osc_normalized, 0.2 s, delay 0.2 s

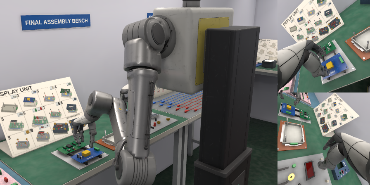R 506 -151 910, 0 0 -100, 64 77 0, 32, tips 13 17 134, 16 83 136, 6 47 80, -10 43 72. L 390 233 881, 0 0 -100, -100 -6 0, 51, tips 13 -17 134, 26 -84 136, 6 -85 135, -10 -43 71. Base. Camera -497 898 1418, 64 -72 -28, -75 -66 0

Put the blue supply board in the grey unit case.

[0.000, 0.000, 0.000, 0.000, 0.000, 0.000, 0.75, 0.005, 0.033, 0.000, -0.006, -0.006, 0.005, 0.000, 0.000, 0.000, 0.000, 0.000, 0.000, 0.000, 0.000, 0.000, 0.000, 0.000, 0.000, 0.18, 0.000, 0.108, 0.029, 0.006, -0.042, 0.012, 0.000, -0.039, 0.021, -0.006, 0.006, 0.013, 0.000, 0.000, 0.000]
